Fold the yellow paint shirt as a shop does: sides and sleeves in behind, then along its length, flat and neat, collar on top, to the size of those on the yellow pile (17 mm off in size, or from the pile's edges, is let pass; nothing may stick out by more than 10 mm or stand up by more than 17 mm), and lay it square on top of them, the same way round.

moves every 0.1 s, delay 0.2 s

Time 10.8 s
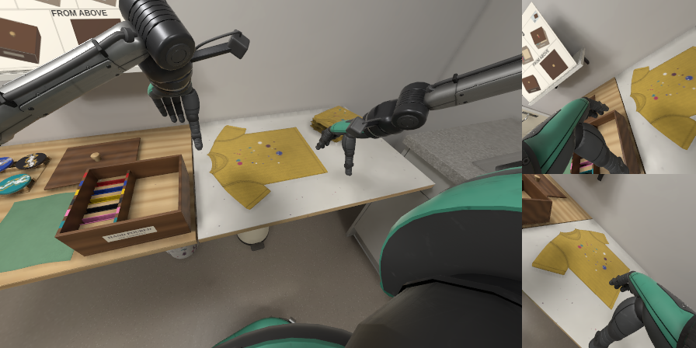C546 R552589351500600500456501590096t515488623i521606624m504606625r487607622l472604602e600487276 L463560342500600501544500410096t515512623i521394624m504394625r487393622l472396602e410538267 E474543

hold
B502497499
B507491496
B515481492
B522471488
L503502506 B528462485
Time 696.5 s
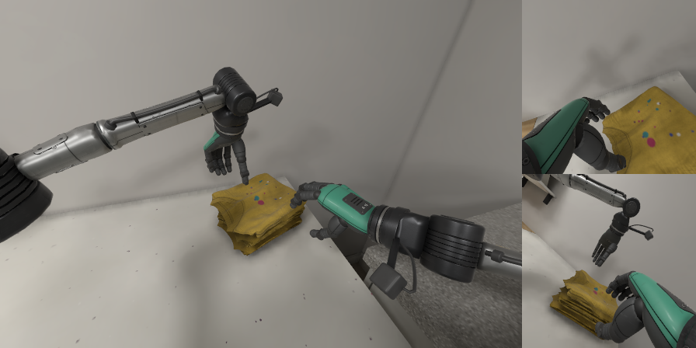C532 R523576325461581545450441563054t515512624i521582625m504581625r487582622l472584609e625544241 L482566357517598488557481420077t515499624i521406625m504406625r488406621l472405607e422532289 E498522

L485496508495501495500t500494500i500503501m500502500r500503500l500502501
L486498508496502495500t500501500i500501500m500501500
L487498507496502495500t500497500i500504500m500502500r499503500l500502501
L488500507497501496500t500501500i500500499m500502500
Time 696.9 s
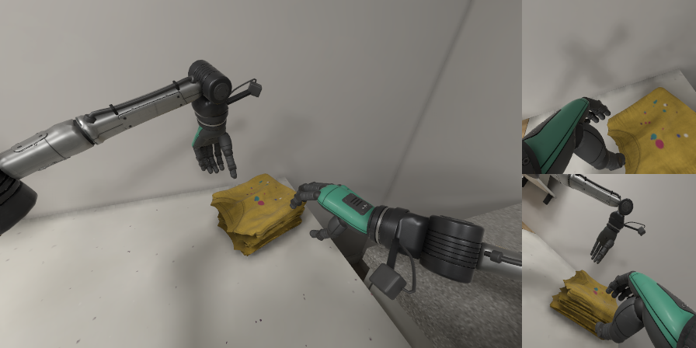C532 R523576325461581545450441563054t515512624i521582625m504581625r487582622l472584609e625544241 L475564361525595480552470420071t515494625i521409626m504408625r488409621l472408608e419532289 E498522

L490499506497500497500t500499500i501500500m500501500
Lt500494500i500503500m500503500
L498500501t500501500i500501500m500501500
hold
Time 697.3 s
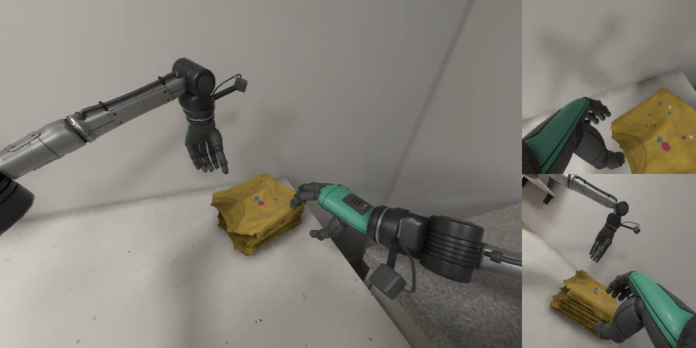C532 R523576325461581545450441563054t515512624i521582625m504581625r487582622l472584609e625544241 L471564363530593476550464421069t515494625i521410625m504410625r487411621l472409609e419533288 E498522

hold
L500502501t500499499i500502500m500503500r500502500l500502501
L500505503t500498500i500503500m500501500r500504500l500504501
L500507504500499501500t500500499m500502500r500503500l500502500
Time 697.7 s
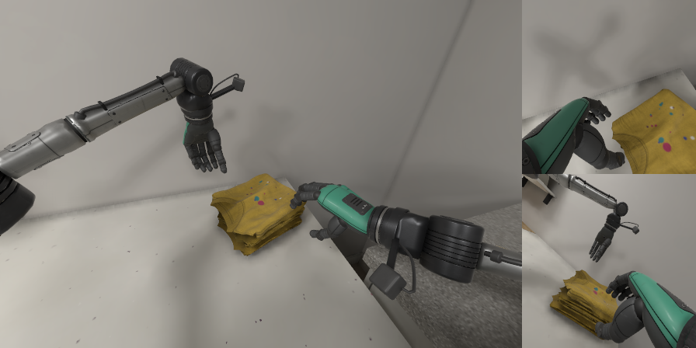C532 R523576325461581545450441563054t515512624i521582625m504581625r487582622l472584609e625544241 L471565363529593476550464421068t515494625i521412625m504412625r487411621l472409609e419533288 E498522

L500508505501498502500t500496500i500504500m500505500r500504500l500504500
L500510505501498502500i500502500m500501500
L500511505501498502500t500498500i500502500m500502500
L499511506500498502500t500499500r500503500l500502500
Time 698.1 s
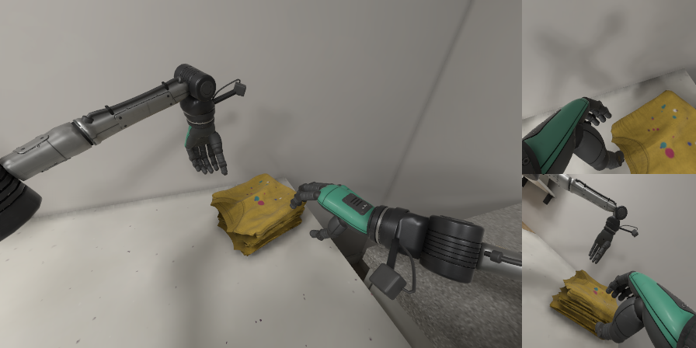C532 R523576325461581545450441563054t515512624i521582625m504581625r487582622l472584609e625544241 L471569365528593478553466422060t515490624i521416625m504415625r487416621l473415609e420534289 E498522

L499511506500498502500t500495500i500503500m500502500r500504500l500503500
L500512506501498502500t500498500m500502500r500502500l500501500
L500512506501498502500t500495500i500505500m500505500r500504500l500503500
L500510506501498501500t500496500i500505500m500505500l500503500
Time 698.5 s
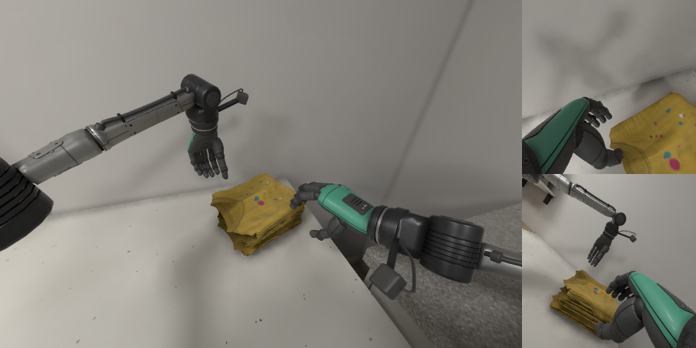C532 R523576325461581545450441563054t515512624i521582625m504581625r487582622l472584609e625544241 L471574368526594479556468423054t515487624i521419625m504417625r487420621l473418609e422536290 E498522

L500509505500498501500t500496500i500505500m500505500r500504500l500504500
L500508504t500501500i500501500m500502500l500503500
L500506504501499501500t500496500i500502500m500501500
L499503502501499501500t500499500m500502500
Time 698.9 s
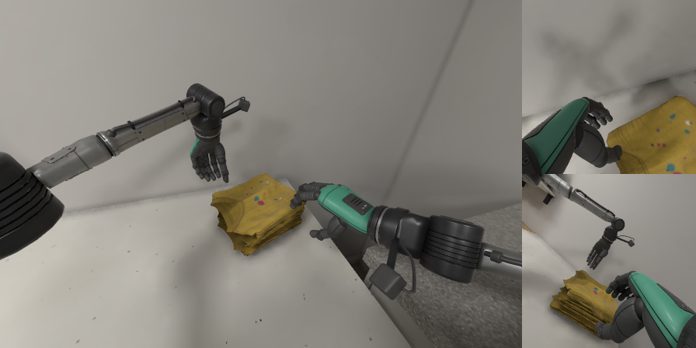C532 R523576325461581545450441563054t515512624i521582625m504581625r487582622l472584609e625544241 L471577370525595479558468425046t515484624i521423625m504423625r487424621l473422609e425537291 E498522

Lt500498500
Lt500494499i500504499m500503499
Lt500498500i500501500m500501500
Lt500501500
